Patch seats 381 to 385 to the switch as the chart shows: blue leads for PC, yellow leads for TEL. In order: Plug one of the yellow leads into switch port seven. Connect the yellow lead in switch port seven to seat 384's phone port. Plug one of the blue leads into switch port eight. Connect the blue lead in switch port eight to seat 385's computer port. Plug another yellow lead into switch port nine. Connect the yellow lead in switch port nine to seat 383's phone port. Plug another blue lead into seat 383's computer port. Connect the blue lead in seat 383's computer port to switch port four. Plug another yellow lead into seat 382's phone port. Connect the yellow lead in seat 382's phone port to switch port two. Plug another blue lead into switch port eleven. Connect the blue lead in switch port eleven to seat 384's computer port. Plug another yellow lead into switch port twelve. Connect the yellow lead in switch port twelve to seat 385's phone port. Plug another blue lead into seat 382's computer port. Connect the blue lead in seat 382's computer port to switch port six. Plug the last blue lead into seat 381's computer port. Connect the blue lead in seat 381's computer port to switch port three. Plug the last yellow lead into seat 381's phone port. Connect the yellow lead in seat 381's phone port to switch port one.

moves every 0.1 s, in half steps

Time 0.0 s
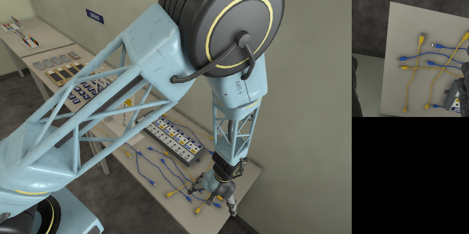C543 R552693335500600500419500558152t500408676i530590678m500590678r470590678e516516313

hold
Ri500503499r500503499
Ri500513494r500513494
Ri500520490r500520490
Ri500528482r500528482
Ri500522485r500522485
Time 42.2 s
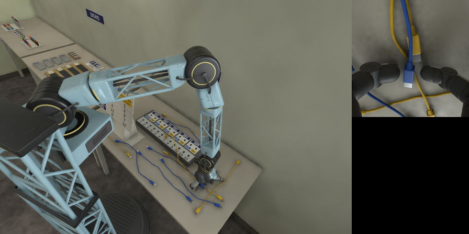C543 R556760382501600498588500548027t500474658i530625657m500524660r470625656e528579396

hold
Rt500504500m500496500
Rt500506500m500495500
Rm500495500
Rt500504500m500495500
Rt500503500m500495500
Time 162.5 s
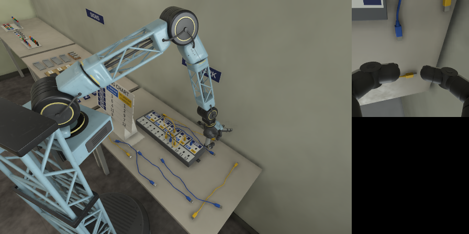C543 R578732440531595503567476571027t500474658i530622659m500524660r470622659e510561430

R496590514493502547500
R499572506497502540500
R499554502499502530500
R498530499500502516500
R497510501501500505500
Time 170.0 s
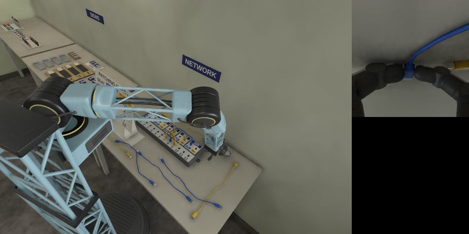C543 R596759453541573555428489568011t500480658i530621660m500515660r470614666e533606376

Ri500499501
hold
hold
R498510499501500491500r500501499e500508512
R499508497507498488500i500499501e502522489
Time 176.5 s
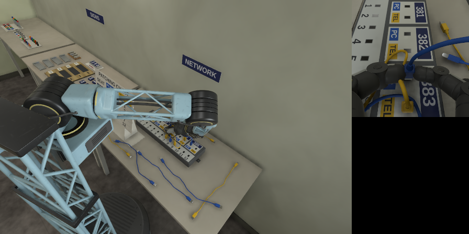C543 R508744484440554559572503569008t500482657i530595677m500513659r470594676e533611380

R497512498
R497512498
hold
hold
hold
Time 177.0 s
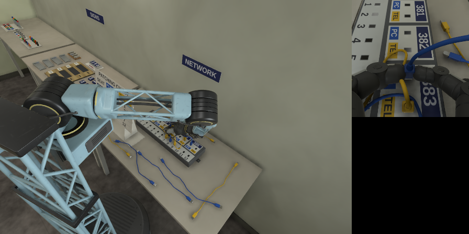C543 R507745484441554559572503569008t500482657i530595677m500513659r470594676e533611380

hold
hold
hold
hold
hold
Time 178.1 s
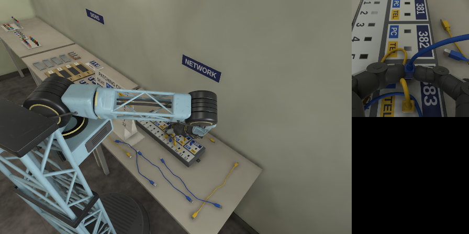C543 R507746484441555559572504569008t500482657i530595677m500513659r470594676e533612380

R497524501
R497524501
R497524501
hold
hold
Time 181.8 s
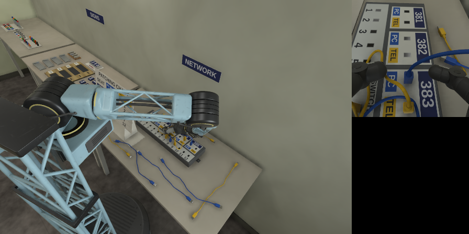C543 R507739483442553562573500569063t500452663i530622659m500538666r470622659e533609376

R499464502503498499500t500478515m500510514
R499474502t500491511m500508510
R497486501t500506506m500504505
R500494500
Rt500512499
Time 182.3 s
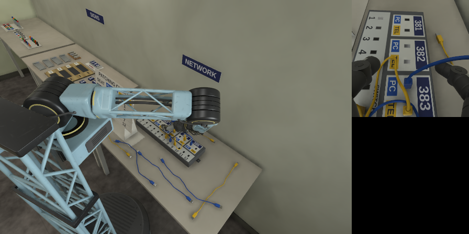C543 R507735484441553562572499569082t500443677i530622659m500548678r470622659e533604375

Rt500508499
hold
Rt500499500m500503500
R503500495t500496500m500505500
R512500488
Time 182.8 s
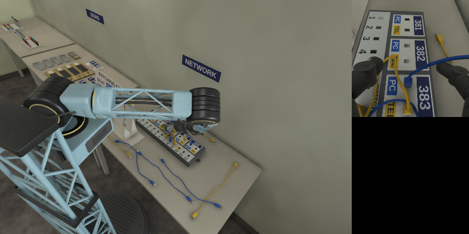C543 R507735483441553562572499569081t500447676i530622659m500551678r470622659e533604375

R519500479499502502500
R524500475
R523500476499500502500
R518500481
R511500490
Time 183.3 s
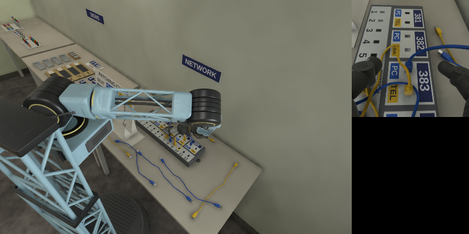C543 R513735478441552562572501569085t500445676i530622659m500553678r470622659e533604372

hold
R500500500
hold
hold
R500498493497500498500
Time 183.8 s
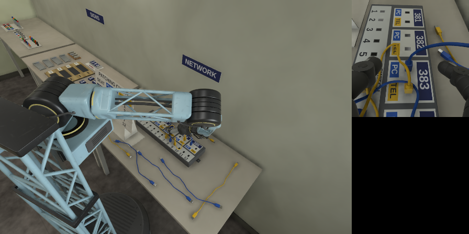C543 R513735477441553561572501569085t500445676i530622659m500553678r470622659e533604372

R500496484494500494500
R502494473492500490500
R502492464490500489500
R504490461488500488500
R504490461486500487500
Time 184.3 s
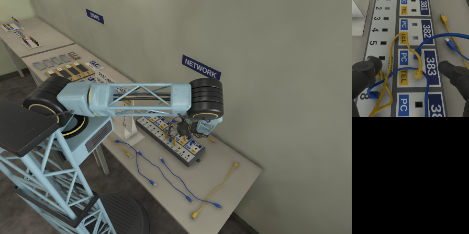C543 R514733469446563557573500569085t500445676i530622659m500553678r470622659e532594371

R501490466487498490500
R502492473489498491500
R502496485
R501498491
R499500497
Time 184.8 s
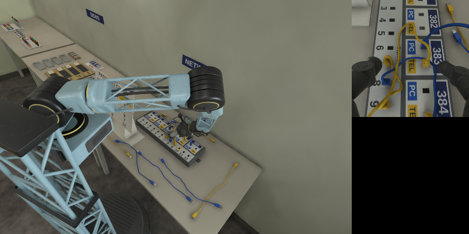C543 R515732464449569552572501569085t500445676i530622659m500553678r470622659e530585372

hold
hold
hold
R505496491494500494500t500502500i500503498m500497500r500502498
R511490481488500488500t500506500m500494500
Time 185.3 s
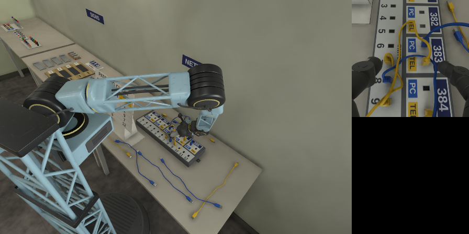C543 R515731463451571550572501569083t500445676i530623659m500552678r470622659e530583373

R517478475482498483500t500509495m500491495
R522468471480496479500t500512490m500489490r500503497
R522460474478492478500t500512486m500489486
R520456477480490479500t500511486m500490487
R518452485482488483500t500510491m500496496
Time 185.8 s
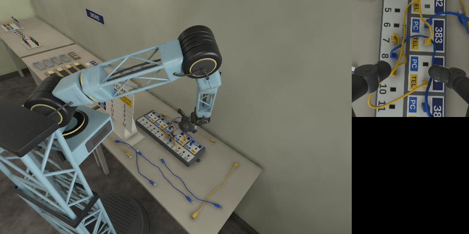C543 R521723455463586535569500573049t500462662i530624657m500535663r470621660e523561385

R514452487486486485500t500505501i500498502m500495501r500502498
R510458492490488489500t500493507i500501500m500501498r500504497
R506468497492490493500t500494502m500498496
R503482499t500499496
Rt500504494m500497499
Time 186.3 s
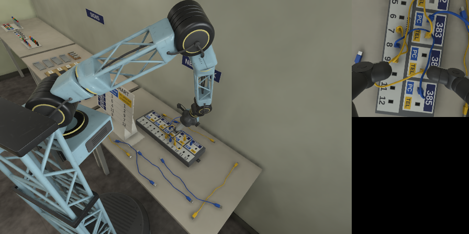C543 R523714454467591526562500578047t500463661i530624657m500532660r470624657e516548394

Rt500505496
Rt500501500i500500499m500497499
Rt500506497i500498502m500487494r500495504
R500500500t500498500i500501499m500500499r500500499
R501498505499496497500t500501500m500503501r500501499
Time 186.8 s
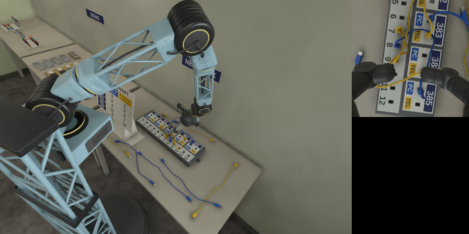C543 R523714454467591526562501578036t500467657i530622660m500525658r470622659e516548394

R502494517495490493500
R502490532493482489500t500501500i500503497
R502486545490474485500
R502484552488470481500i500504497
R502484557489468480500i500504496
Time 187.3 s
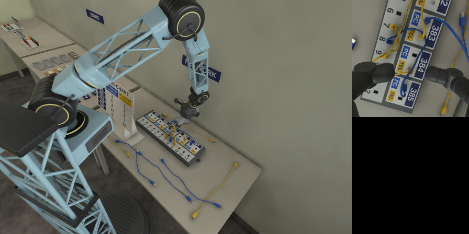C543 R524712463474596513545500589041t500467658i530623658m500531660r470625657e509543410

R501484561490464478500i500503497
R503486562491462476500i500501499
R502490564493460477500
R501496566494456478500
R502508564496456479500
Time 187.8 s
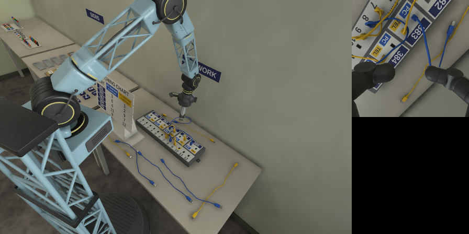C543 R526709480491600500510500600040t500467658i530625657m500531660r470625657e496540433

R502526559499458481500
R502540548500466484500
R501544526501480491500
R498534511500492496500
R500516500
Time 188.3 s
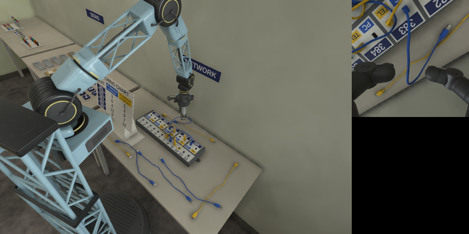C543 R526719488500600499489501599040t500467658i530625657m500531660r470625657e492547445

hold
hold
hold
R501500498
R501500498
R501500498
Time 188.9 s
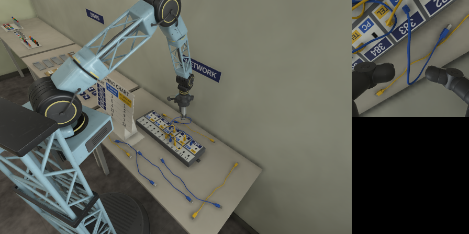C543 R526718488501600499489501599040t500467658i530625657m500531660r470625657e492547446

hold
hold
hold
R500510500t500504500m500497500
R500520500t500505500m500495500
R500534500t500505500
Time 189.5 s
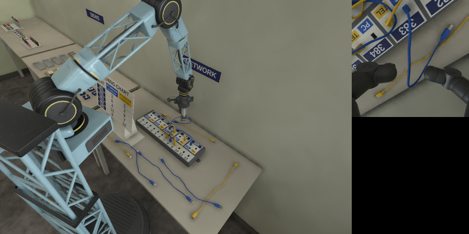C543 R526721488501600499489501599034t500470658i530625657m500528660r470625657e493548446

R499540502t500504500m500495500
R497544501m500496500
R499542502502500501500t500503500
R500536500t500499500m500500501
R500526500t500502499i500497502m500494498r500498502
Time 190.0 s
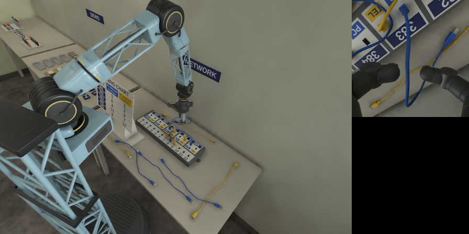C543 R526732488500600500489500599027t500473658i530625657m500524660r470625657e496557449

R497514501500500500500t500500499i500499500m500499500r500500501
Rt500501499m500497499
Rt500502500i500502499m500502501
Ri500501500
R501500498t500501501i500501500m500499501r500501499
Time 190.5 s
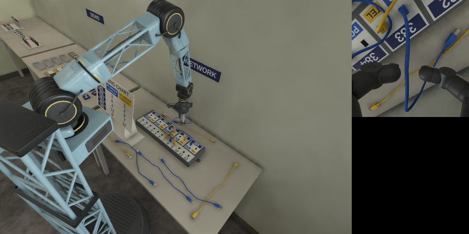C543 R526733488500600500489500599024t500475657i530625657m500522660r470623658e496558450

Rt500504500m500495500
R500500500t500505500m500495500
Rt500505500m500495500
Rt500504500m500495500
Rt500503500m500495500
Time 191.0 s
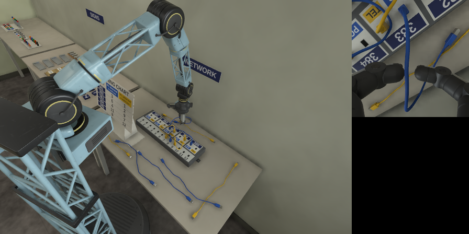C543 R526733488500600500489500599012t500480658i530625657m500515660r470623658e496559450

Rt500503500m500495500
Rt500504500m500495500
Rt500504500m500495500
Rt500504500m500495500
Rt500505500
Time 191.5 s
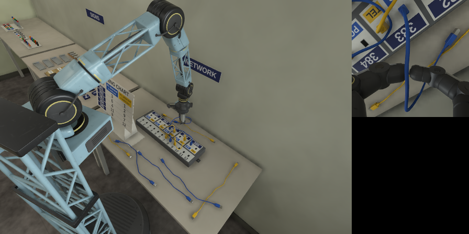C543 R526733488500600500489500599000t500485658i530625657m500508660r470623658e496559450

Rt500505500
Rt500505500
Rt500500499
Rt500501498i500498502m500496498r500499501
Rt500501498i500495504r500497503
Ri500494505r500496504
Rt500502499i500495504r500496504
Ri500494504r500496503
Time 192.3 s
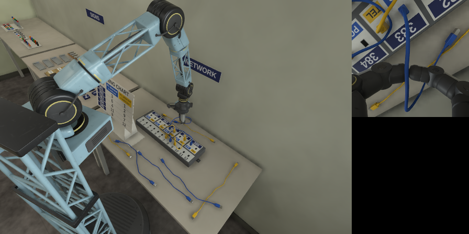C543 R526733488500600500489500599000t500487658i530617663m500507660r470618663e496559450

Ri500494504
Ri500494504r500498502
Ri500496503r500496503
hold
Rr500499501
Rt500501499r500499501
Rr500499500
R499500502r500502498
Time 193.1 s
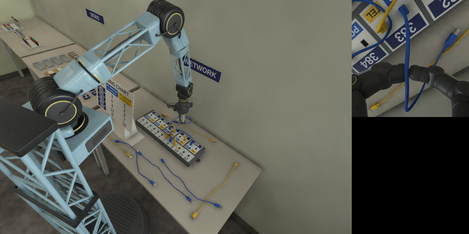C543 R526733488500600500489500599000t500487658i530611668m500507660r470613666e496559450

Rm500498498r500503498
Rr500498501
Rr500496502
Rm500498499r500498501
R498490499r500498501
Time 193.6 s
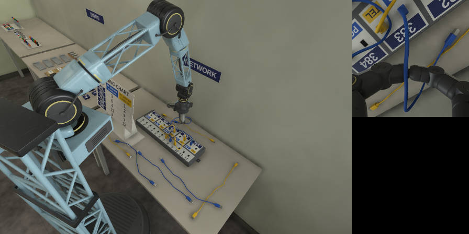C543 R526733488500600500489500599000t500487658i530611668m500507660r470612667e496559450

R497472501500496500500
R494452503500492500500
R493434505500488500500
R489426507500484500500t500502499m500496498
R486422508499482502500t500503499i500496503m500495498r500496503
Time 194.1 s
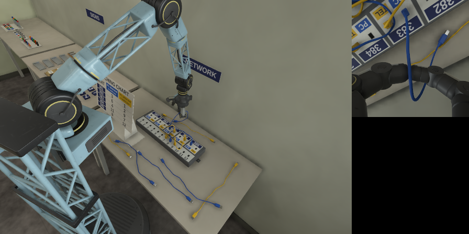C543 R524718490500600500479500598000t500487658i530611668m500506659r470610668e493548446

R481422512499476502500i500494504r500493504
R479424516498470499500m500495498r500492505
R476428518500462500500
R470430524500454500500i500497501r500496502
R468438527499448502500t500503499
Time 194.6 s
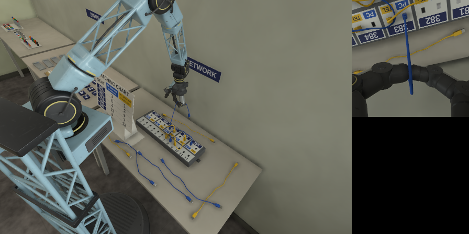C543 R517700494501600500448500585000t500487658i530604672m500506661r470601673e487534439

R461450535499444502500i500497501r500498501
R456462539500444500500t500504498i500497502m500494496
R452474542500444500500
R450486542500442500500
R448498546500442500500
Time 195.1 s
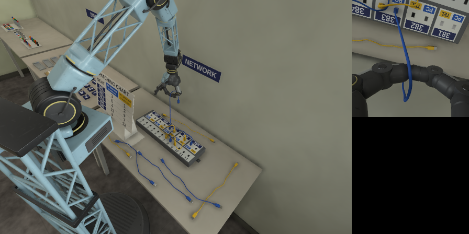C543 R505693505501600500412501547000t500488658i530600674m500506661r470600674e484530438

R446502545499442502500
R445502547500442500500
R447504548500444500500
R444506548500444500500
R450510542500450500500
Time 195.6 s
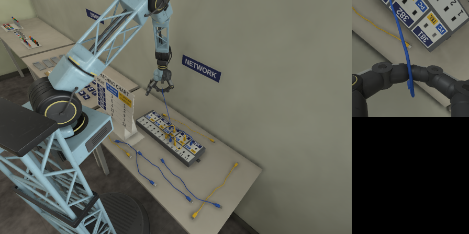C543 R491694517501600500400501497000t500488658i530600674m500506661r470600674e484535444

R459514534500460500500
R476510521500474500500
R490504508500488500500
hold
R497498501502500501500
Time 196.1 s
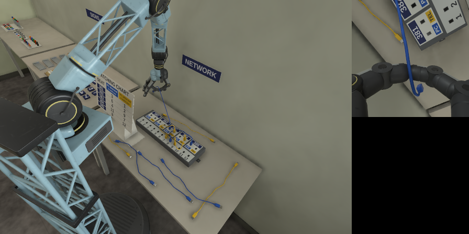C543 R487696521501600500402501480000t500488658i530600674m500506661r470600674e484538447

hold
hold
hold
R503500499
hold
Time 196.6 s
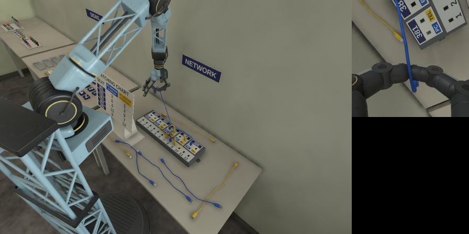C543 R487696521500600500402500480000t500488658i530600674m500506661r470600674e484538447

R501498498
R495502501500498500500
R483510509500494500500
R470522520498490499500
R458530529498484499500
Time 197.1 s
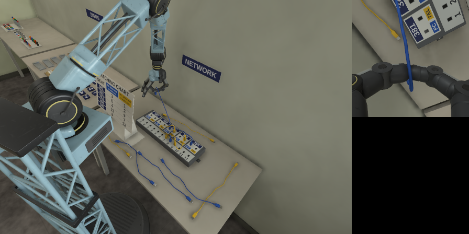C543 R482699524501600500403500475000t500488658i530600674m500506661r470600674e483540449

R449538533500480500500
R446544533500480500500
R449546533500480500500
R451548532500482500500
R456552528500484500500
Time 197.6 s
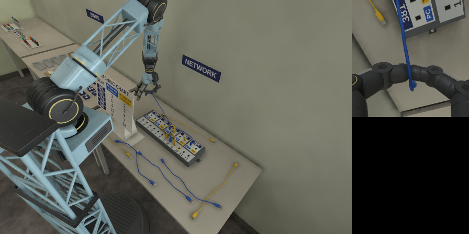C543 R469711532500600499409500458000t500488658i530600674m500506661r470600674e479549461

R460556525502484501500
R462562522502486501500
R469566517500488500500
R474568513500490500500
R482570508501492498500
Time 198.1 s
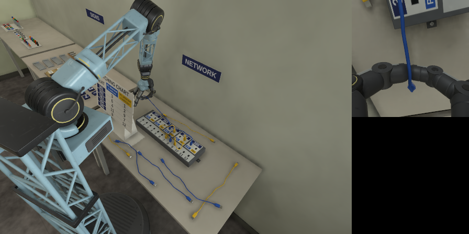C543 R461729537500600499414499448000t500488658i530600674m500506661r470600674e476563471

R489572503501494498500
R497574494
R503574490
R509572484
R512570484502500501500
